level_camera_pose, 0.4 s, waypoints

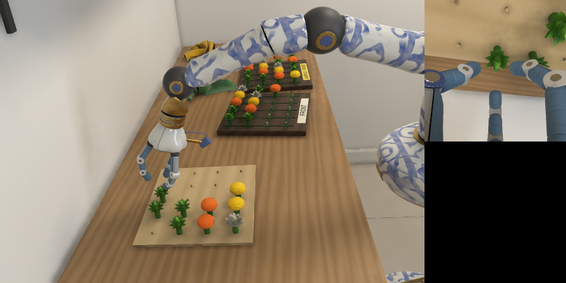R -195 584 982, -32 95 -1, -41 -15 -90, 43, tips 0 -29 147, 25 14 147, -25 15 147. Base. Camera 663, -5 45 89, 99 11 0
R451646495468595499459485410043t500500500i500500500m500500500 B500500500

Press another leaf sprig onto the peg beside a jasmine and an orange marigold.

R451646495467594499459484410042m501499499
